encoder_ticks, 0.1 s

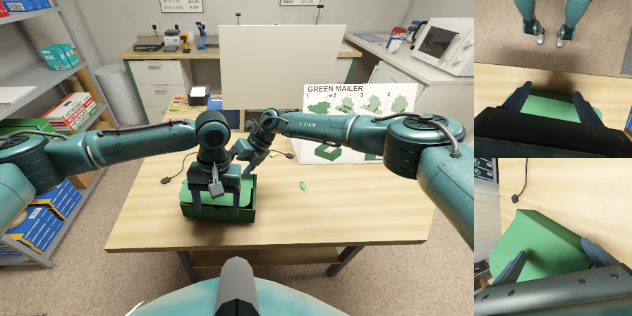R joints 83 14 -106 57 -53 57 -1, 550 9 95, -10 53 -84, 47 -72 -51, 107. L joints 76 23 -84 101 88 -95 72, 384 49 142, -18 1 -98, 9 100 -1, 80. Torso joints 479. Base. Head 0 43. Camera 111 0 563, 73 0 -68, 0 -100 0
2995,2206,841,2702,1442,2697,2041,107,2916,2315,1088,3199,3044,962,2870,80,479,0,0,2048,2048,2537

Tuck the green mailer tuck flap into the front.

2993,2210,843,2710,1450,2700,2050,106,2899,2318,1062,3201,2962,1009,2885,80,479,0,0,2048,2047,2536
